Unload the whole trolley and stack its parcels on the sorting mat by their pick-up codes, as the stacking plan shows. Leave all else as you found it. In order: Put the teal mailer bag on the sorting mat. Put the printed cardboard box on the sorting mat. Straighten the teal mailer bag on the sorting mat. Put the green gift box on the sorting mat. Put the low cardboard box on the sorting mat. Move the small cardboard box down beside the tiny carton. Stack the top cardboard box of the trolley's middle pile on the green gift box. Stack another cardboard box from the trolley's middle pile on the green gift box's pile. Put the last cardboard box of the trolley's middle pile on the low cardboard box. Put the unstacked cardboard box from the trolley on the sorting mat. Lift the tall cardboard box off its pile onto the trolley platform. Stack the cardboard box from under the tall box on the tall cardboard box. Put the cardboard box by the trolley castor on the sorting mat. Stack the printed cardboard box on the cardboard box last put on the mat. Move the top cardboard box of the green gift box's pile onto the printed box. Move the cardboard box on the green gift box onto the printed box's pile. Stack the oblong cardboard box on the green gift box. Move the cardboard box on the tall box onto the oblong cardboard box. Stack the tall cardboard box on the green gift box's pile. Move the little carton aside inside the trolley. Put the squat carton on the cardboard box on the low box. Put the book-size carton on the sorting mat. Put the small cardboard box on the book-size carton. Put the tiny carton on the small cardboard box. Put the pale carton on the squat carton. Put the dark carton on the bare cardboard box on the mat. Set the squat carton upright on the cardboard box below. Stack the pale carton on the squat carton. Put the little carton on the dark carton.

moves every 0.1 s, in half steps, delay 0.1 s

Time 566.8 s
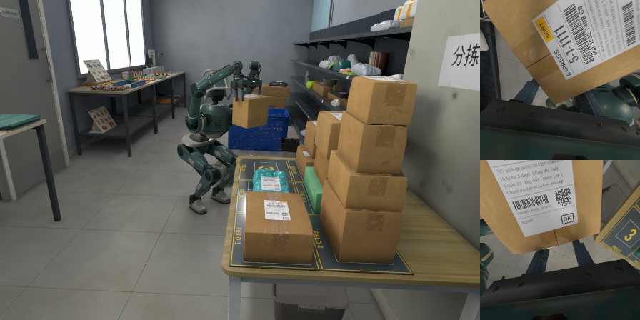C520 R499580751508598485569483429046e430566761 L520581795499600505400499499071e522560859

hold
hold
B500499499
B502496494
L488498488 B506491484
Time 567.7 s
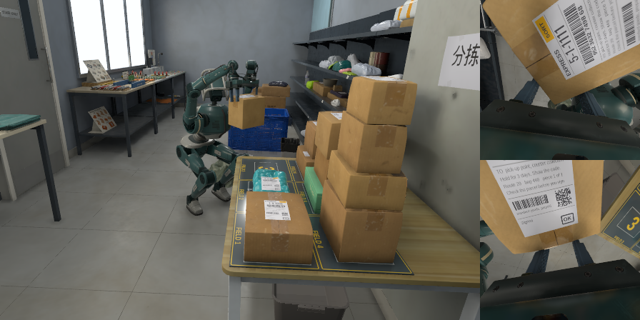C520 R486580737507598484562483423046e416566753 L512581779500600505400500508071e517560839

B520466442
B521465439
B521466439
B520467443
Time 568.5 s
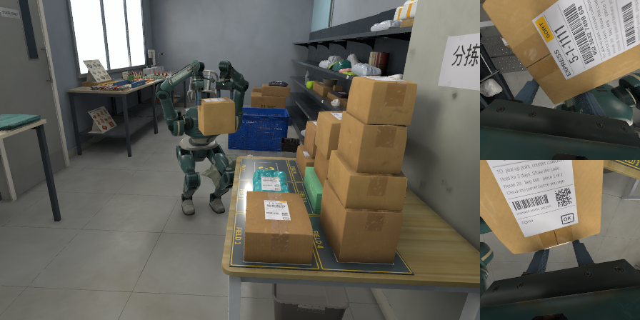C520 R434580700501598483533483407046e375566739 L472581732502600505408500540071e497560789

B505494488
B504497497
B508496500
B516492500
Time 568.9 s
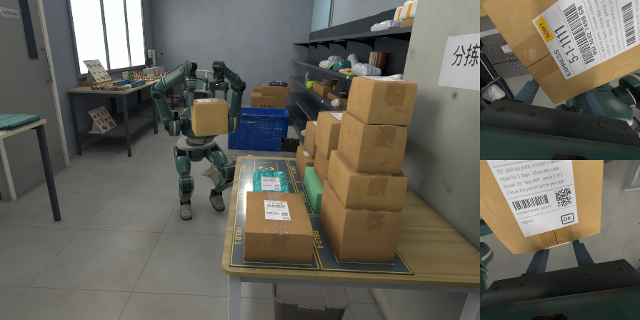C520 R429580698501598482530483406046e372566738 L467581728502600505410500543071e495560785

B524487500
B532482500
B539479499
B545476499
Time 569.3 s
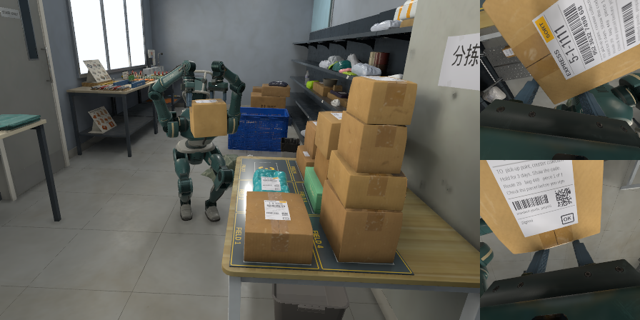C520 R427580687501598482530483406046e370566727 L466581717502600504410500543071e494560775

B550473499
B555471500
B558469500
B560468499
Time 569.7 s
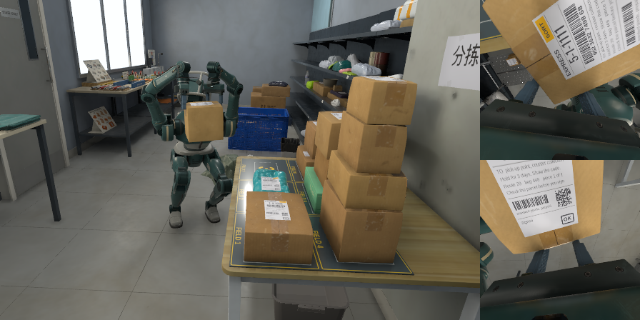C520 R423580663501598482530483406046e366566703 L461581693502600504410500543071e490560751

B560468499
B559468499
B558468499
B557469499
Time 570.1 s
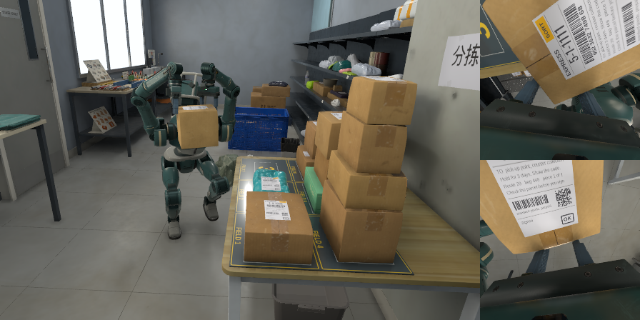C520 R417580629501598482530483406046e360566667 L456581659502600505410500544071e484560713

B555471500
B550474500
R516494517499494497500 B544477500
B539479499
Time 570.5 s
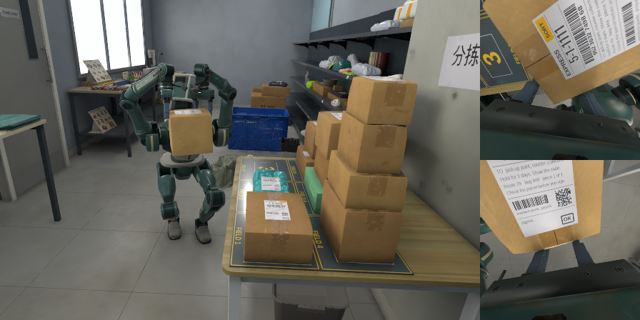C520 R413580604501598483530483406046e356566642 L451581633502600505410500544071e480560689

B532482499
B525487500
B517492500
B509495500
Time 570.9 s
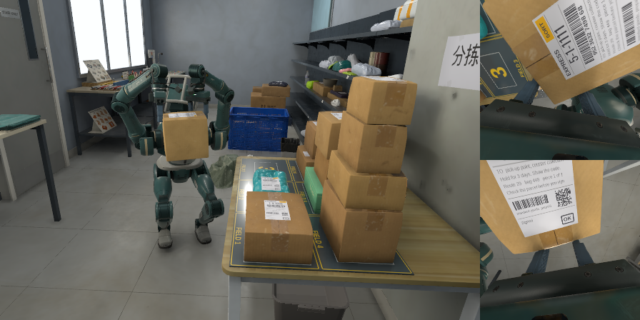C520 R410580589501598482529483406046e354566629 L449581619502600504410500544071e478559676

B503497502
B502497507
B504494514
B508489522
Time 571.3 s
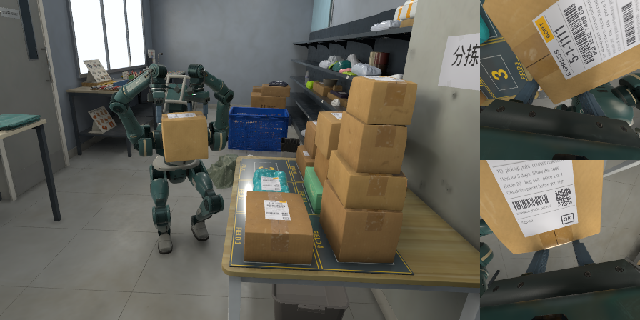C520 R411580587501598482531483406046e354566626 L449581617502600504410500543071e477559675

B511485529
B514482537
B516479544
B518476549
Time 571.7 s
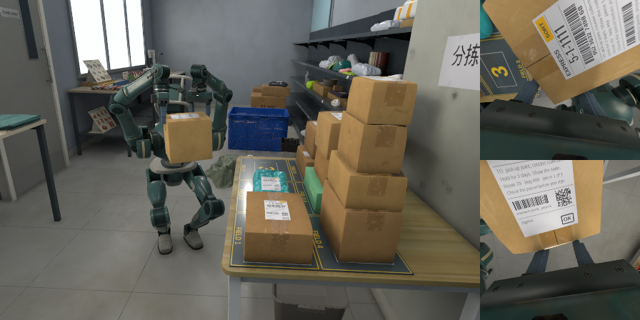C520 R417580581502598482538483409046e356566616 L452581615502600504406500535071e475559675

B521473555
B523471560
B524469565
B526467569
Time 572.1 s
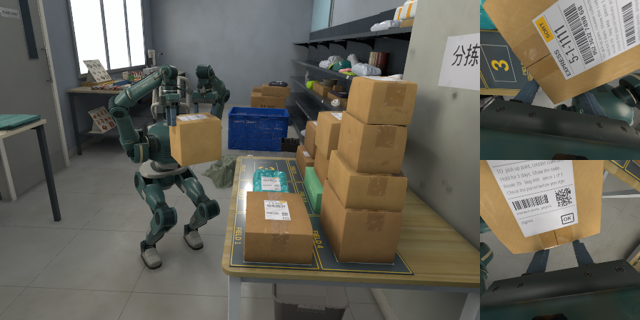C520 R431580570506598483555483418046e367566590 L460581610501600505401500517071e471560673

B527466572
B528465574
B529465575
B530463578
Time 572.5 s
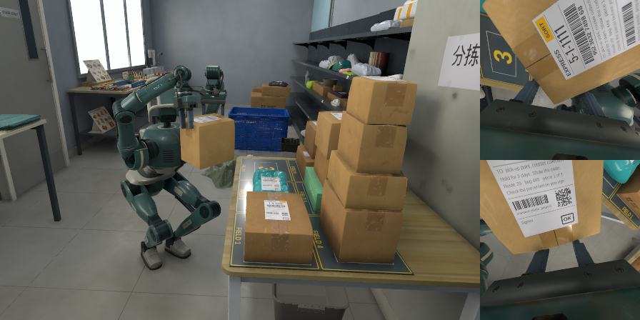C520 R451580562509598485571483432046e384566566 L470581606500600505400500495071e467559670

B529464576
B528464576
B528465575
B528466573
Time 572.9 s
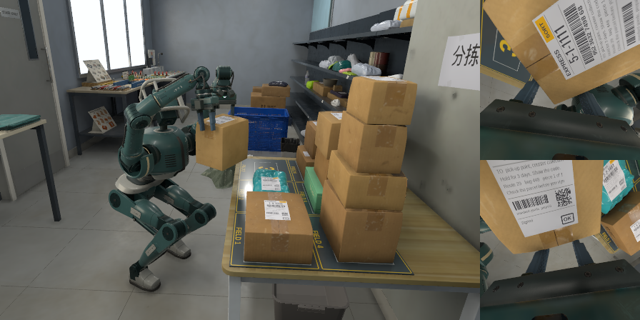C520 R470580557512598487584483448046e401566551 L480581605499600505403500474071e464560667

B527467570
B525468567
B523470563
B521472558
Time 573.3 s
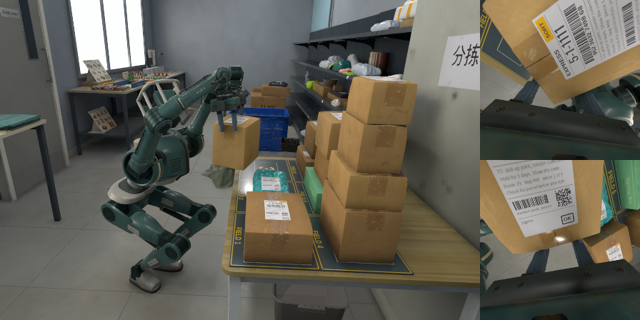C520 R494580558515598490594483470046e431566534 L492581606498600504412500452071e461560663

B519475551
B517478546
B514481540
B512484533
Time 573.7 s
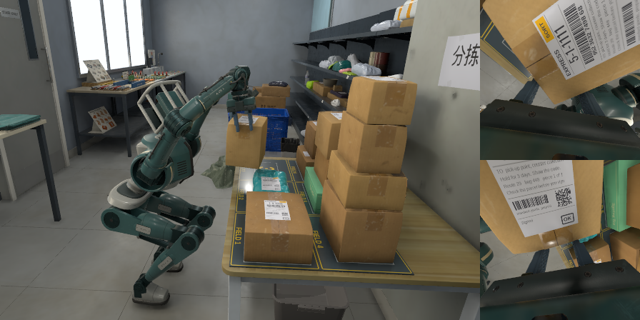C520 R508580561516598493597483484046e448566528 L499581608497600504421500439071e460560660

B509487526
B507491518
B504495511
hold
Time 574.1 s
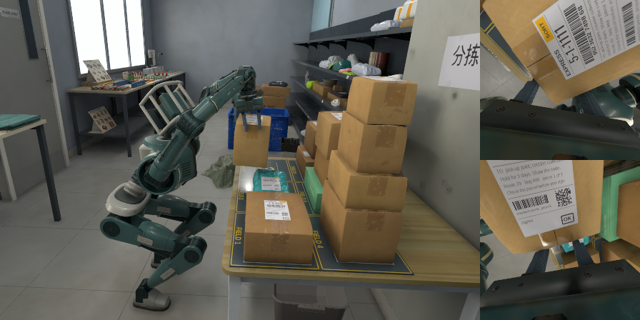C520 R514580563517598494598483491046e455566526 L502581610497600504425500434071e460560658

B503496500
B509490499
B515484500
B520479500
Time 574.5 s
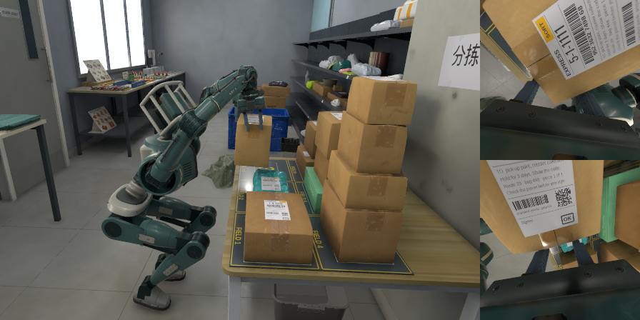C520 R517580560517598494598483492046e459566522 L504581607497600504425500433071e463559654

B524474500
B528470500
B530467500
B532466500
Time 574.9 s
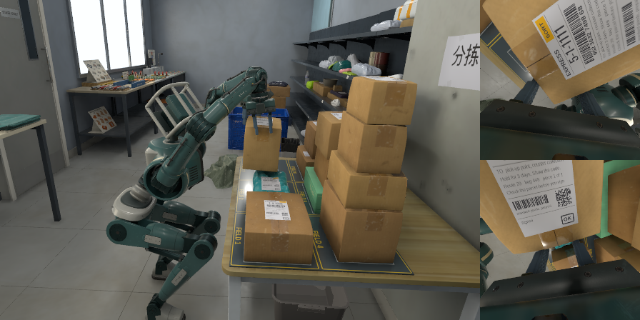C520 R527580548517598494598483492046e470566509 L515581595497600504425500433071e474559641

B533465500
B532466500
B531466500
B528469500
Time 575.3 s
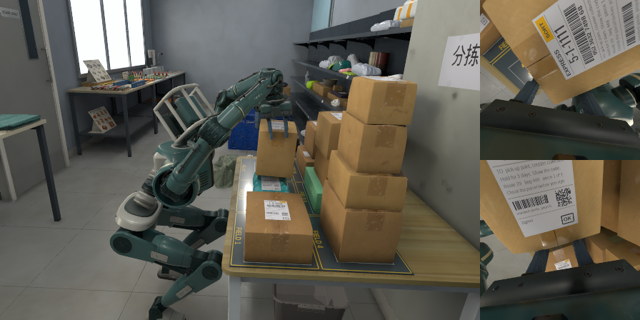C520 R541580531517598494598483492046e483566492 L528581578497600504425500433071e487559625

B525473500
B521477500
B517482500
B512488500
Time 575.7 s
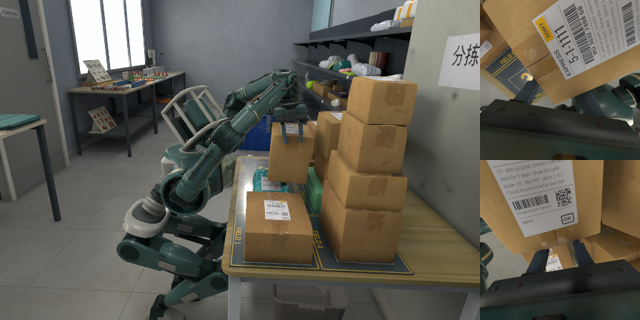C520 R550580520517598494598483492046e491566483 L537581567497600504425500433071e494559616

B506494500
hold
hold
hold
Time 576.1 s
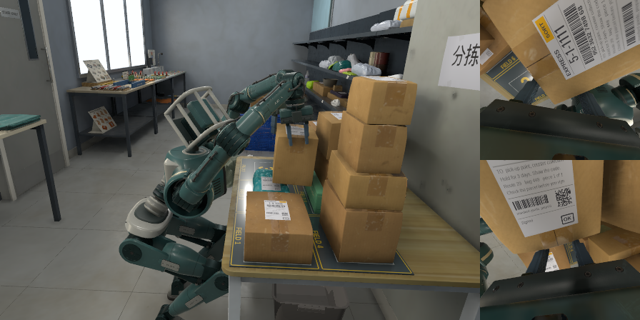C520 R553580517517598494598483492046e494566480 L540581564497600504425500433071e497559612

hold
hold
R492492521 L501496485
R492488521 L501492485
R492482521e500484504 L499486484e500488491
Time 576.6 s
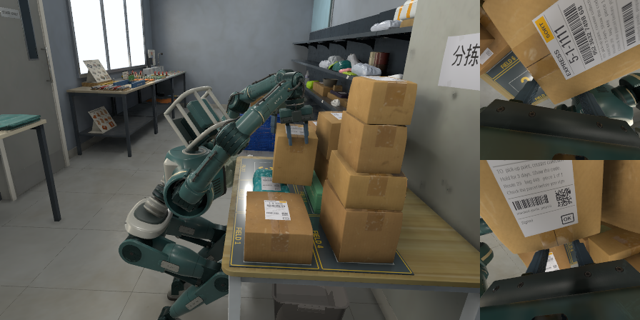C520 R553580517517598494598483492046e494566480 L540580564497600503425500434071e497560612

R492476521e499474502 L499478484e499476493
R492470521e498468504 L499472484e499472493
R492464521e499466506 L501466485e500470491
R492458521e499460506 L501460485e500464491
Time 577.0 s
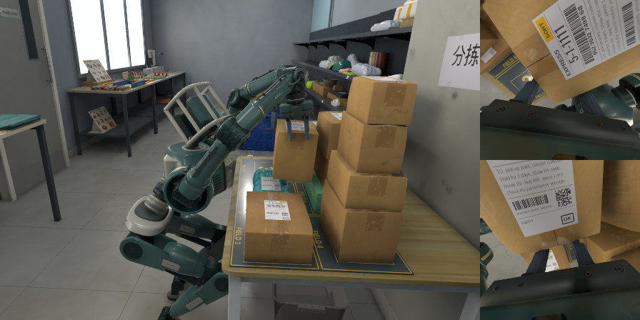C520 R553574517517598494598483492046e494560480 L540574564497600504425500433071e497553612

R492452521e498456508 L499454484e501460489
R492446521e499452511 L499450484e500460487
R492440521e499452515 L499444484e492456476
R492446521e498452513 L501448485e491456478
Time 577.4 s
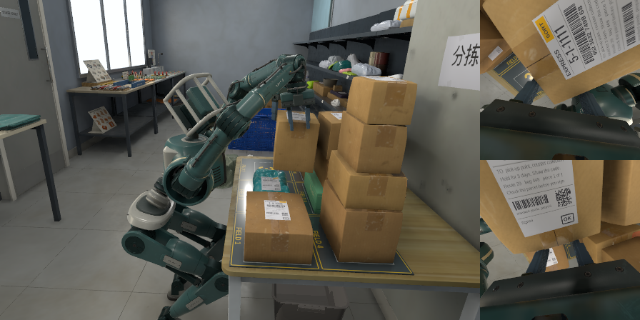C520 R553563517517598494598483492046e494550481 L540564564497600503425500433071e497544611

R490450520e498454508 L501452485e496458485
R492452521e497454505 L501456485e503460493
R492454521e498454504 L499456484e505462494
R492452521e499454506 L500454482e498460486
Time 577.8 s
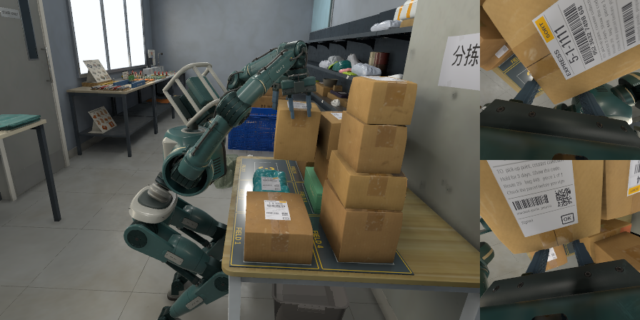C520 R553555517517598494598483492046e494543481 L540555564497600503425500433071e496537610

R492450521e498454508 L500454482e498458486
R492450521e498454508 L499454484e499458488
R492454521e497454505 L501458485e505462494
R492454521e497454505 L501456485e503460490
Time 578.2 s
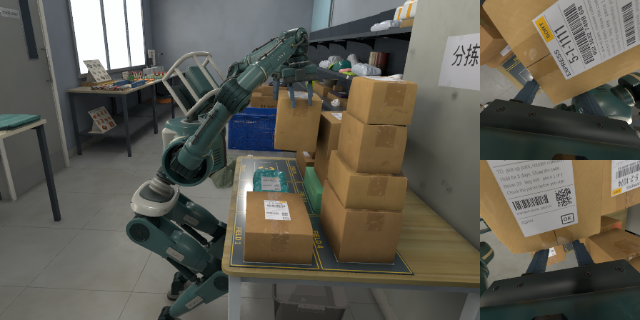C520 R553544517517598494598483492045e494531481 L540545564497600503425500433071e496525610

R492450521e498454508 L501452485e498458486
R490450520e499454506 L499454484e502460492
R490452520e499454506 L499454484e501460489
R492454521e497454505 L501456485e503460493
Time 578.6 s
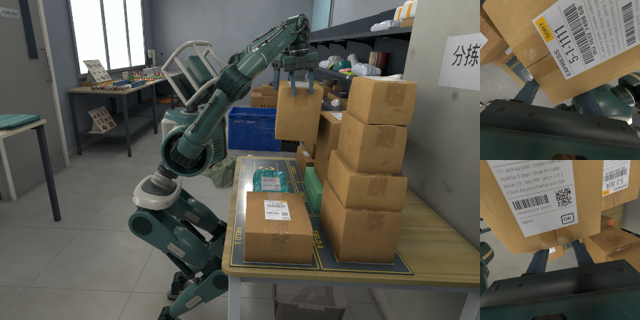C520 R553535517517598494598483492045e494524481 L540536564497600503425500433071e496517610

R492452521e498454508 L499454484e501458489
R492454521e499456506 L499456484e503462490
R492452521e498456508 L501454485e500460487
R492452521e499454506 L501456485e503460490
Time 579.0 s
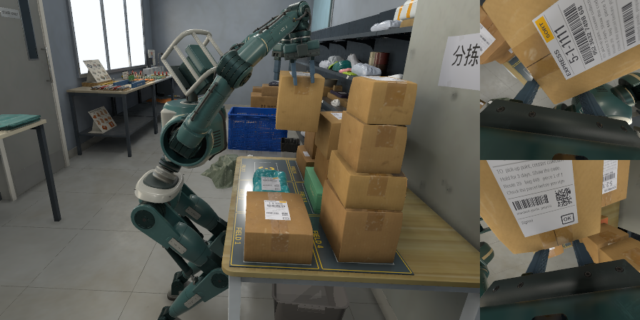C520 R553526517517598494598483492045e494515481 L540527564497600504425500433071e496508610

R492452521e498454508 L499454484e501460489
R492450521e498454508 L499452484e498458486
R490452520e497454505 L499456484e503462493
R490452520e497454505 L499456484e503460493
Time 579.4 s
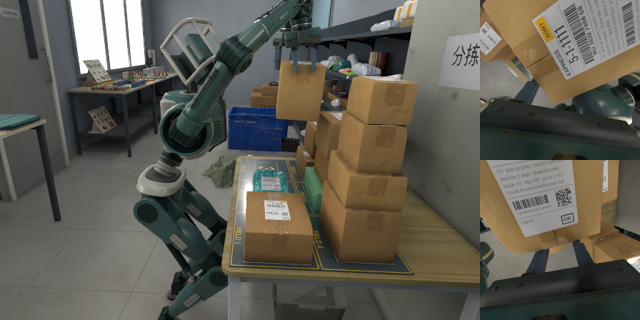C520 R553515517517598494598483492045e494503481 L540516564497600503425500433071e496496611

R492452521e499456506 L501456485e500460487
R492452521e498454508 L501454485e500460487
R492454521e499454506 L499456484e503460490
R492450521e498454508 L499452484e500458487
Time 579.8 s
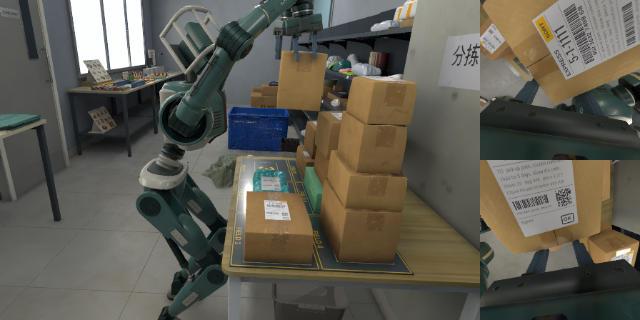C520 R553506517517598494598483492045e494493481 L540507564497600504425500433071e496487610

R492452521e499454506 L501454485e504460491
R492450521e498452508 L499452484e499458488
R492450521e498454508 L499454484e501458489
R490452520e498454508 L499454484e501460489
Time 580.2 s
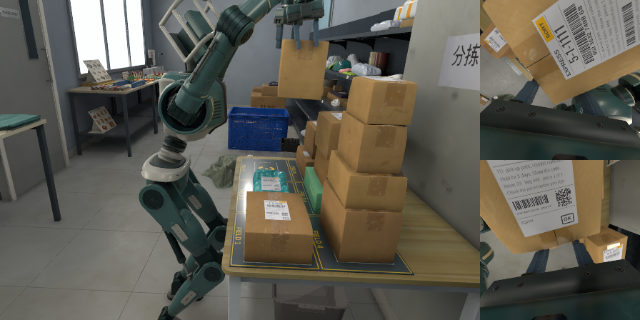C520 R553496517517598494598483492045e494483481 L540497564497600503426500433071e496477610

R490454520e497454505 L501456485e503462490
R492452521e499456506 L502456483e503462490
R492452521e499456506 L499456484e503462493
R492456521e498456504 L499460484e510464498
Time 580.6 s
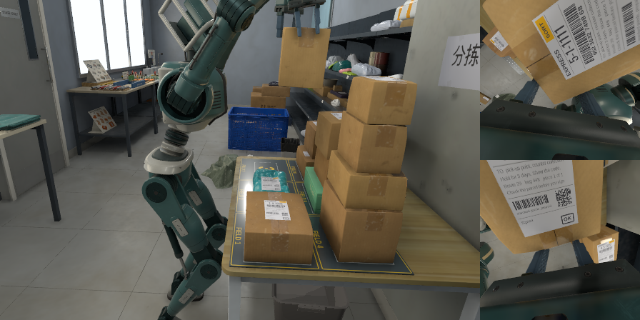C520 R553488517517598494598483491045e494476481 L540489564497600503425500433071e496470610

R492462521e497456501 L499464484e507462499
R492468521e497462501 L501472485e502464496
R492474521e498472504 L501478485e499476493
R490480520e499482506 L499484484e501488489
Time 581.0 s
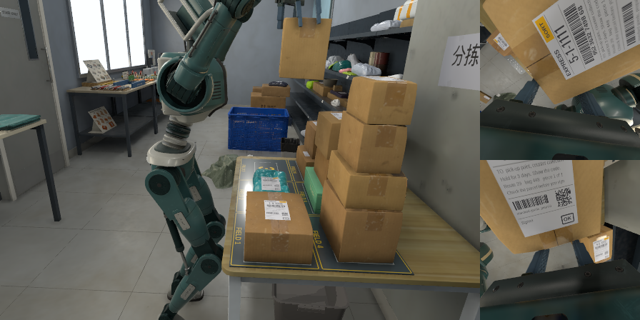C520 R553481517517598494598483492045e494467480 L540482564497600503425500433071e497460612

Re499490506 L499490484e501496489
hold
R492494521
hold
hold
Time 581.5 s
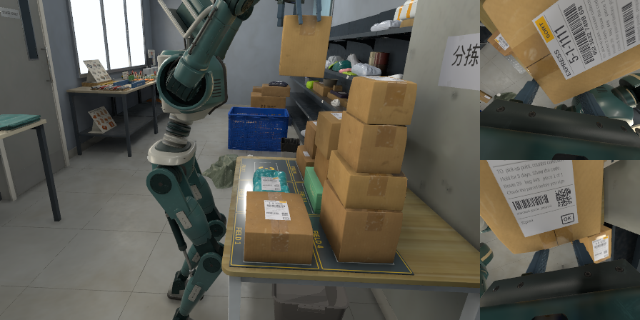C520 R553480517517598494598483492045e494466479 L540481564497600504425500433071e497459612

R492492521 L499496484
R492484521e498486508 L499486484e501492489
R490468520e499470506 L499472484e501474489
R490452520e498458508 L499456484e499462488
R490442522e498452513 L499446484e498458481
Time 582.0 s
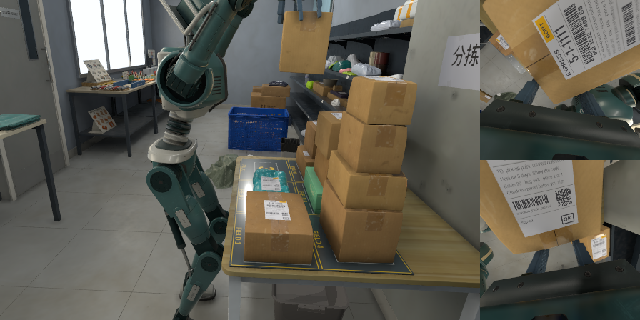C520 R553476517517598494598483492045e494463480 L540477564497600503425500433071e497457612

R492444521e500452513 L499446484e494456480
R492450521e499454511 L501452485e496458485
R492454521e498456508 L501456485e501460489
R492458521e498456504 L501460485e506462496
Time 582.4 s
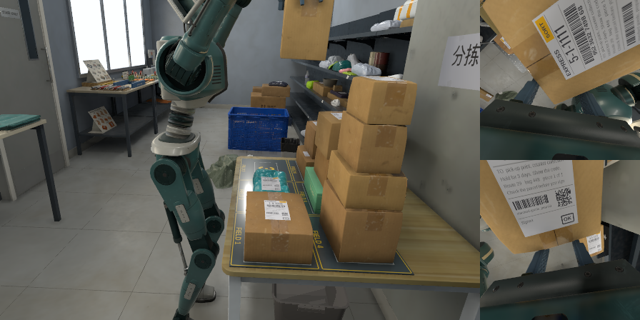C520 R553465517517598494598483492045e494454481 L540466564497600503425500433071e497447611

R492468521e498462499 L499472484e505464503
L499488484
hold
hold
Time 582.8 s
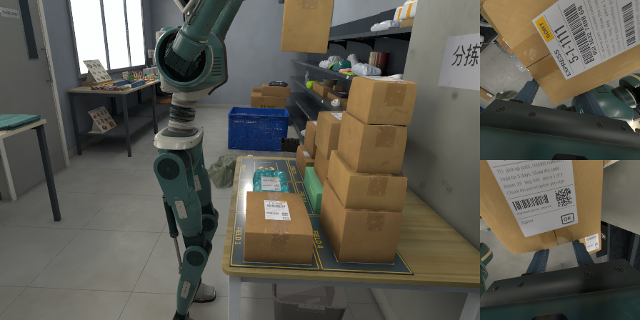C520 R553461517517598494598483492045e494447479 L540462564497600504425500433071e497440612

hold
hold
R499502521 L507506486
R510514520 L519518485e524514501
R524530520 L533534483e540524504
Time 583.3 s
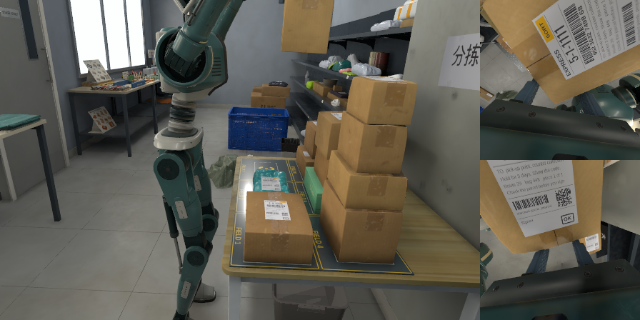C520 R553461517517598494598483492045e494447479 L540462564497600503425500433071e498440612

R537542520503492499500 L542544482498500499500e540526499
R545550522 L551554482
R550556520503492499500 L556562480496500498500
R552560521 L558564481
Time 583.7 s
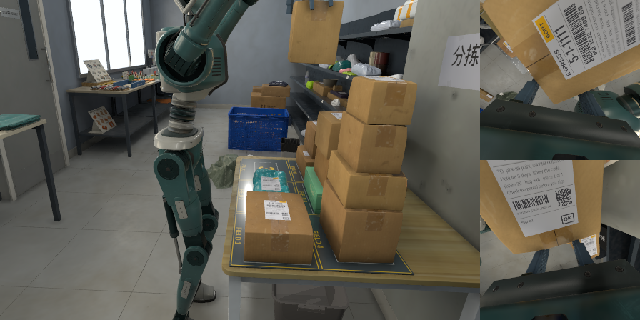C520 R562471516517598494598482492046e499451479 L549472563497600504426500433071e506445614

R553560523502492501500e533524518 L560562482499500497500
R553560523e533524523 L560562482499500497500
R555558524503490499500e534528521 L560564482
R555558524e536530522 L557566479497498496500
